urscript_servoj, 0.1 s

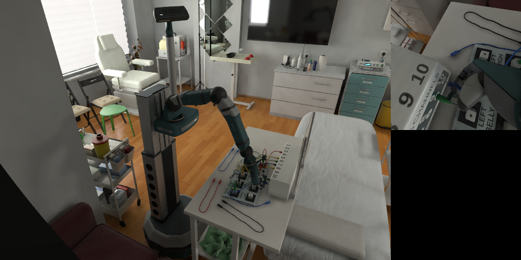R joints 4 64 90 0 103, 696 -15 896, 52 55 -66, 5 -78 -62, 1, tips 19 35 106, 18 56 108, 7 45 62. Torso joints 798. Base. Camera 936 -1193 1915, -45 74 -49, 86 50 -3
servoj([0.0705, 1.1127, 1.5683, 0.0004, 1.7967])
rq_move(252)
set_thumb([0.019, 0.035, 0.106])
set_index([0.018, 0.056, 0.108])
set_middle([0.007, 0.045, 0.062])
set_torso([0.798])
set_base([0.000, 0.000, 0.0000])

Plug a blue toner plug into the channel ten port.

servoj([0.0697, 1.1171, 1.5574, 0.0073, 1.7978])
rq_move(254)
set_thumb([0.020, 0.040, 0.104])
set_index([0.019, 0.050, 0.105])
set_base([0.000, 0.000, 0.0002])
